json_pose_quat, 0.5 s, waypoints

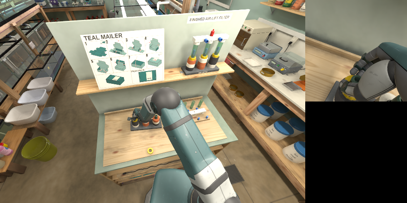R 479 453 1008, -11 37 -92, 95 30 0, 23, tips 28 32 122, 21 68 125, 5 72 125. Base. Head 14 49. Camera 15 192 1808, 63 15 -76, 23 -97 0
{"arm": {"position": [0.479, 0.453, 1.008], "rotation": [0.156, -0.580, -0.791, -0.117], "gripper": 0.023, "thumb": [0.028, 0.032, 0.122], "index": [0.021, 0.068, 0.125], "middle": [0.005, 0.072, 0.125]}, "base": [0.000, 0.000, 0.000], "head": [0.236, 0.864]}

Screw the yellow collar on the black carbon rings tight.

{"arm": {"position": [0.478, 0.449, 1.005], "rotation": [0.155, -0.581, -0.791, -0.113], "gripper": 0.061, "thumb": [0.012, 0.007, 0.124], "index": [0.021, 0.081, 0.125], "middle": [0.005, 0.080, 0.125]}}
